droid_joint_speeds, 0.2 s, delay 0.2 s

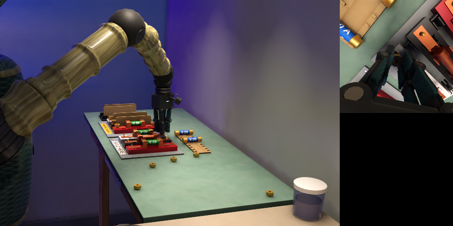R joints 124 -19 40 67 -28 -61 122, 773 295 56, 0 -1 -100, -94 -35 0, 18. Torso joints 563. Base. Camera -19 -1398 621, 42 87 -26, 90 -43 3

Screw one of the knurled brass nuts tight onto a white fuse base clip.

[0.01, -0.01, -0.01, 0.00, 0.01, 0.01, 0.04, 0.92, 0.000, 0.000, 0.000, 0.00]
